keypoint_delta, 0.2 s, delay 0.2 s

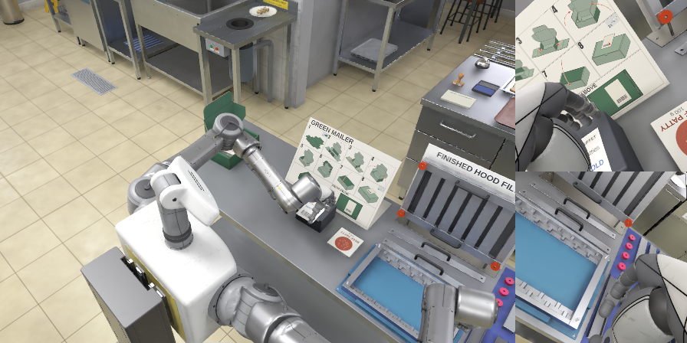R 496 1022 486, -15 98 -15, 70 21 68, 11, tips 16 31 122, 18 70 124, 7 47 80, -11 43 71. L 233 1126 989, -1 100 2, -64 1 -77, 104, tips 8 14 131, 25 -116 133, 7 -116 134, -11 -117 130. Base. Camera 1245, 0 68 73, 100 1 0

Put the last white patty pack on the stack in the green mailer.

R500501500500500499500500499t500499501m500500501r500500501 L578510452499500503505499498t500501499m500501500r500501500 B500500500
